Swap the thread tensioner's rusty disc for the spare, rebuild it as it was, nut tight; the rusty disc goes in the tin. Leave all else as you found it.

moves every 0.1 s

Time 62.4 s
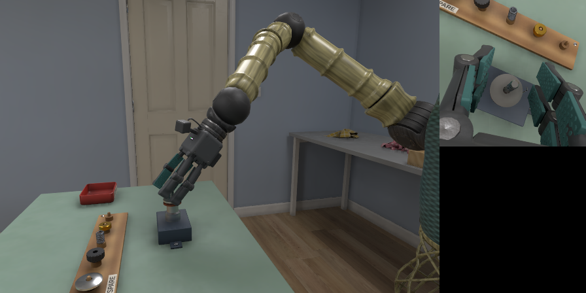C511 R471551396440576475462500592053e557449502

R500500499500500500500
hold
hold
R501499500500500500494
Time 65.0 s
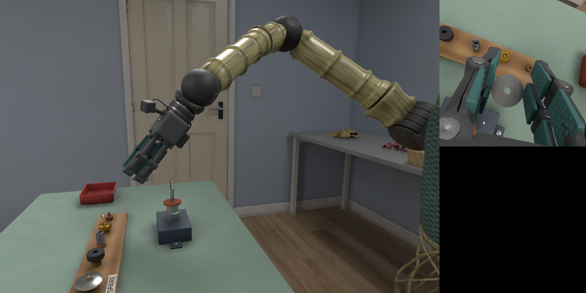C511 R451542401439576479468500595038e554452501

R470532508
R475530507500502501500
R483527505
R490523502500501501500
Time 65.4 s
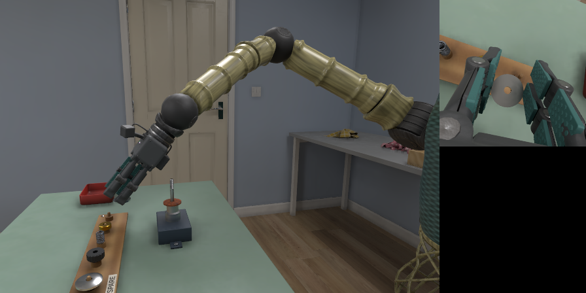C511 R440554404439576481470500595038e547462498

R496515500500501501500
R500509500500501500500
R501504500
hold
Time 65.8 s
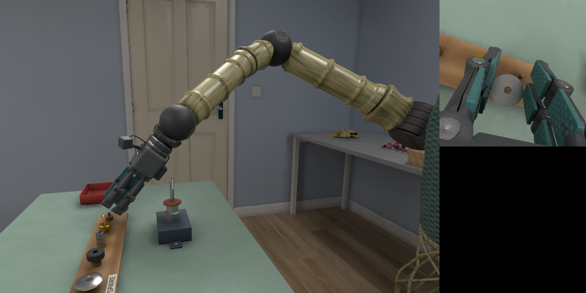C511 R438561405438576481471500596038e545464496

hold
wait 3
R501499499
hold
hold
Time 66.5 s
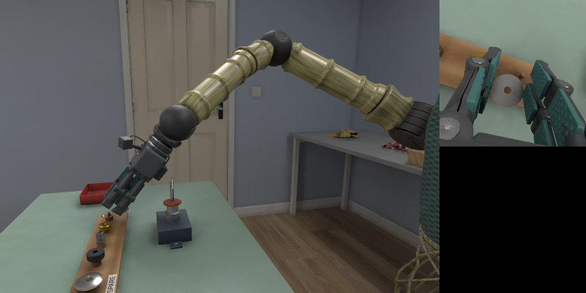C511 R438561405438576481471500596038e545464496

R500499500
hold
R498499501
R486501504
R475503507
